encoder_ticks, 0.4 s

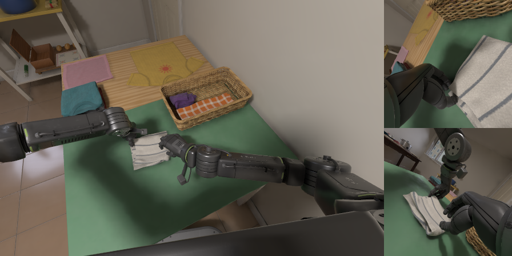R joints 33 34 -77 114 -11 -39 63, 430 44 851, 31 36 -88, 70 54 47, 16, tips 13 25 104, 18 53 105, 3 54 105, -10 54 102, -23 56 92. L joints 73 41 -105 98 46 -62 69, 511 176 814, -23 13 -96, -97 3 24, 20, tips 12 -19 104, 17 -50 104, 3 -53 105, -10 -49 102, -24 -50 92. Torso joints 753. Base. Head -8 55. Camera 125 -10 1412, 57 -8 -82, -14 -99 0
2419,2434,1174,3347,1926,1604,2764,16,13,25,104,18,53,105,3,54,105,-10,54,102,-23,56,92,2883,2511,852,3158,2575,1341,2830,20,12,-19,104,17,-50,104,3,-53,105,-10,-49,102,-24,-50,92,753,0,0,2048,1957,2673

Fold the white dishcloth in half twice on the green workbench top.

2420,2434,1174,3346,1928,1605,2764,16,13,25,104,18,53,105,4,54,105,-10,54,102,-24,56,92,2854,2518,825,3225,2365,1292,3012,23,12,-19,104,17,-55,105,3,-53,105,-11,-49,102,-23,-51,92,752,0,0,2048,1958,2673
